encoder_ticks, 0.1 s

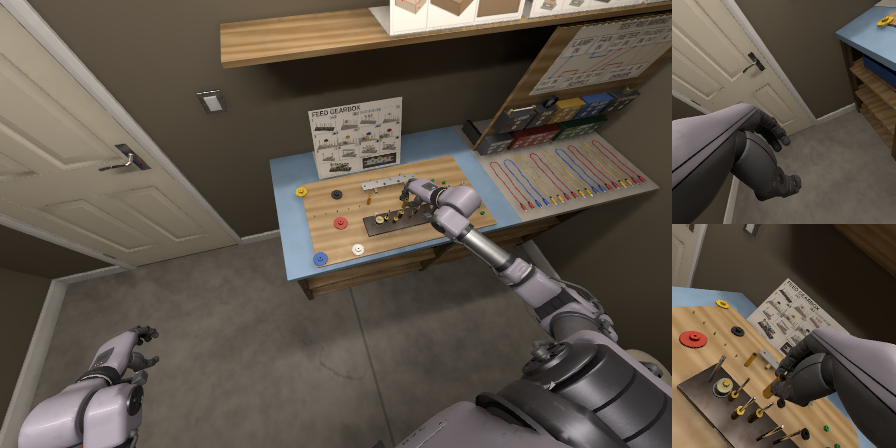R joints -12 48 107 31 -43 21, 484 -480 195, 21 -1 -98, 98 -2 21, 7, tips 19 40 125, 22 63 127, 5 60 126, -15 92 121, -35 79 110. L joints -9 36 122 26 -72 19, 441 389 206, 0 0 -100, -100 0 0, 44, tips 15 -18 124, 23 -76 126, 5 -76 125, -13 -76 122, -34 -77 109. Torso joints 797. Base. Head -29 62. Camera 216 -32 871, 41 -23 -88, -49 -87 0
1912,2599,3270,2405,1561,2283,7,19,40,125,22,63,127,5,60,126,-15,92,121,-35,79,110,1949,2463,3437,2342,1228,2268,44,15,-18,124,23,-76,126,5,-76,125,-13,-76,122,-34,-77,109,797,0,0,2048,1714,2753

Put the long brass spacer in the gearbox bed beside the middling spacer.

1863,2645,3216,2381,1653,2362,0,19,48,122,22,58,126,5,56,124,-15,92,122,-35,79,110,1950,2461,3436,2340,1227,2266,44,14,-17,124,24,-76,126,5,-76,125,-14,-76,122,-35,-77,109,797,0,0,2048,1715,2751
